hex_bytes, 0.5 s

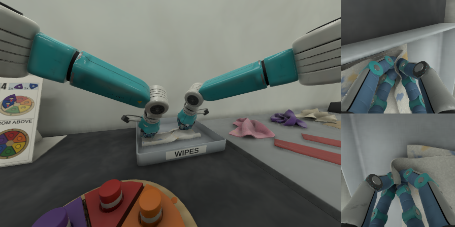R 60 218 533, -15 81 56, -52 42 -74, 0, tips 0 -7 125, 9 0 125, 0 6 127, -7 0 126. L -104 219 456, -29 78 56, -76 -54 36, 0, tips 0 5 124, 8 0 125, 0 -7 125, -8 0 126. Base. Camera 242, 0 27 96, 100 0 0

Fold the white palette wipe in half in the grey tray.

8157CB6F77D181E808FFF80081A7EA7E28007E68007E57E58208007E07E18387098748257DCFFF800800800800800800800800800800800800800800800
